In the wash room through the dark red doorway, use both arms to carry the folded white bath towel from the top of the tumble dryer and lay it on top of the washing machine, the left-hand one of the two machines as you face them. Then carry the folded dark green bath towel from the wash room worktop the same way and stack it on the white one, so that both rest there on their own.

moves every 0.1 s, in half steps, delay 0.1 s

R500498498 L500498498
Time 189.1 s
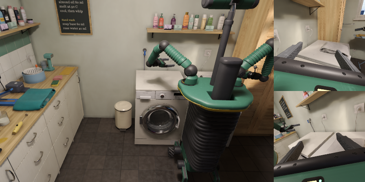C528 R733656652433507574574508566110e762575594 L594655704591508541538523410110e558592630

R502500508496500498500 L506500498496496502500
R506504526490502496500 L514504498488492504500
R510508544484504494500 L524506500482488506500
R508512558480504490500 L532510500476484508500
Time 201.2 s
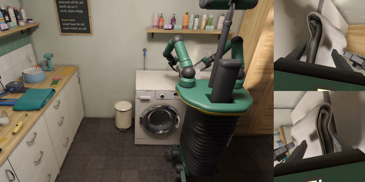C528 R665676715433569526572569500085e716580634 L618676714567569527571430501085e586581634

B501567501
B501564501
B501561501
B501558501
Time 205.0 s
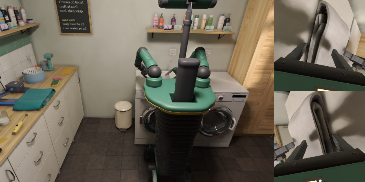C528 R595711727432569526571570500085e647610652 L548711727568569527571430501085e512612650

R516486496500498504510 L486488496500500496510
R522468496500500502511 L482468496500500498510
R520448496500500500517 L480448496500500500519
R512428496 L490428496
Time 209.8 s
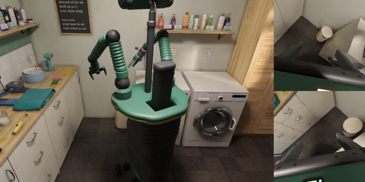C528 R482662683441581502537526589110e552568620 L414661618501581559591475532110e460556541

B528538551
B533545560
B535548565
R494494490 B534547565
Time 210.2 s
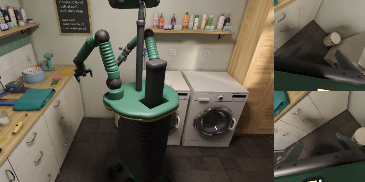C528 R436663677442581491522526594110e520568625 L379662601492581558584474547110e440557534

B532543561
B528537554
B522528542
B514518528
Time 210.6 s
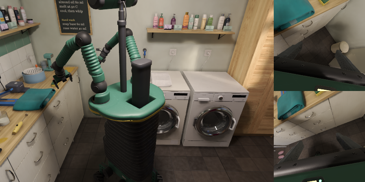C528 R389662660445581482505525597110e480568625 L347663576482581556575474561110e420556521

B506508513
B507502508
B516499516
B529500528
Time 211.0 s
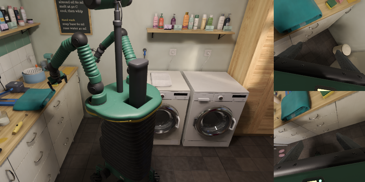C528 R380661656445581479500525597110e469568625 L342662570479581555572474565110e415556517

B541501539
B550502549
B557502556
B561502560
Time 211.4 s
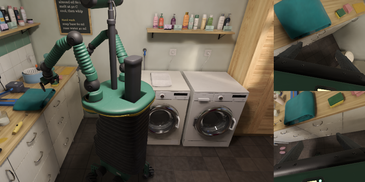C528 R350662655448581472488526596110e446568634 L323662565472581552562474574110e404556521

B562502561
B560502560
B556501556
B549501549
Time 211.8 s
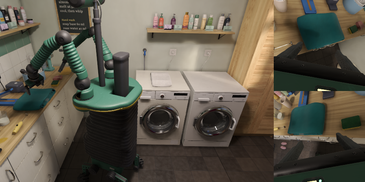C528 R309662645455581463470526592110e407568642 L299662552463581546548474584110e387556523

B540500540
B529500529
B517500516
hold
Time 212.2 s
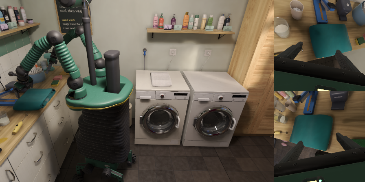C528 R285663636459581458460526588110e380567644 L286663542458581541538474589110e376556524

hold
hold
hold
hold
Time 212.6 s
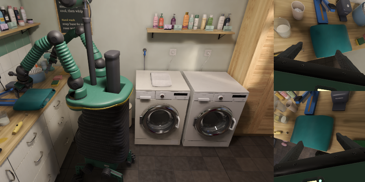C528 R286662635459581458460525588110e378567644 L287662541458581541538474589110e375556523

hold
hold
hold
R496504498494504496500 L496504504506498496500
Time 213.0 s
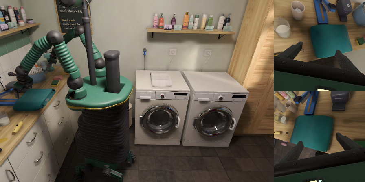C528 R285662636459581458460525588110e378568644 L286662541458581541538474589110e374556523

R486516496486508490500 L484516510514494490500
R476526494480510484500 L472526516520490484500
R472532492478512480500 L466530518524488482497
R470532490476514478500 L468532518524488480500
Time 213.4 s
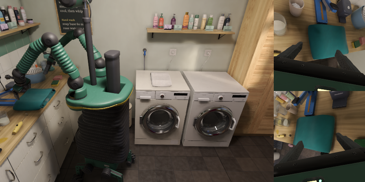C528 R281666635463579451468538587110e373572647 L282667544463580548530462587110e367559521

R472530490476514480497 L470530518524488480500
R474528490476514480500 L470528520526488482500
R474528490474514480500 L468528520526488482500
R474530492474514480500 L470530518526488482500
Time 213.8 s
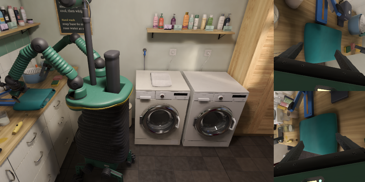C528 R275674633471575441484558580107e362584651 L275674548470575559516442580107e352566517

R476534494476514482495 L474534516524488482495
R480544494482510486500 L478544514518490486500
R484556494488508492496 L482554510512494492490
R492568496494504496500 L490566506506496496500
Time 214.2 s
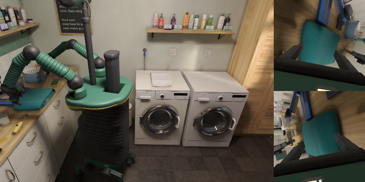C528 R269683631474568432499571571098e354598655 L269683552474568568502430571097e340576513

R498574500498502500500 L498572502
R502566500 L504566500
R504552500 L504552500500500502500
R504536500 L504536500
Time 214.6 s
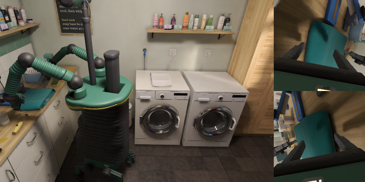C528 R268698631474567430500572569098e350610657 L268698552475567570500428570097e331587510

R504524500 L502524500
R502510500 L502510500
hold
hold
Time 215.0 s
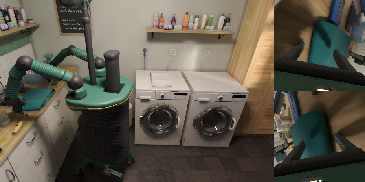C528 R268703631474567431500572570097e349614657 L268703552474567570501428569097e329591508

hold
R502498496500500500494 L502498506500500500494
R502498488500500500487 L502496512500500500488
R502496482 L502496520
R502494480 L502496522
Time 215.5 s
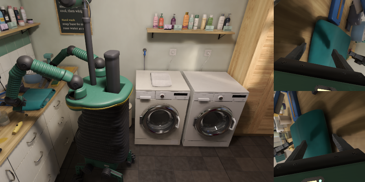C528 R268703630474567431500572570084e349613657 L268703553474567570501428570085e329591509

R504494478 L502496522
R504496478500500500497 L502496522500500500497
R504498474 L504494524
R502496472 L504494528
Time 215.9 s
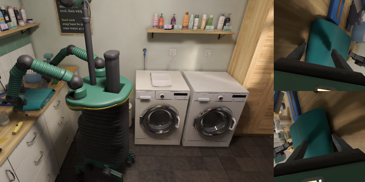C528 R268703627473569432501570571083e349611655 L268703556474568568500430571084e329590510

R504496472 L504494528
hold
hold
R504482472 L504480528
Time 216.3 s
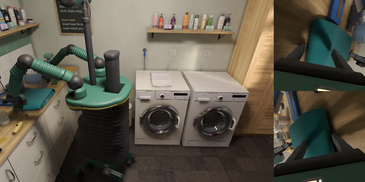C528 R268703627473570434501569572084e349610655 L268703556474569567500431572084e329590511

R504466474 L504464526
R506446476 L504446528
R512434480490500500500 L506432530508506500500
R520418484490504500500 L508416534508508500500
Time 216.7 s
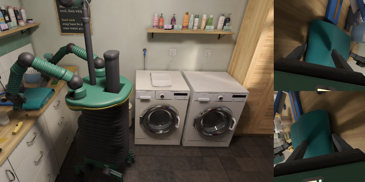C528 R268698627473570434501569572084e350606654 L268698556474570567500431572084e331586512

R528406490492508500500 L508404540508512500500
R536402494492512500500 L508402546508516498500
R542404496492514500500 L508404550510518498500
R546410498492516500500 L508410554510520500500
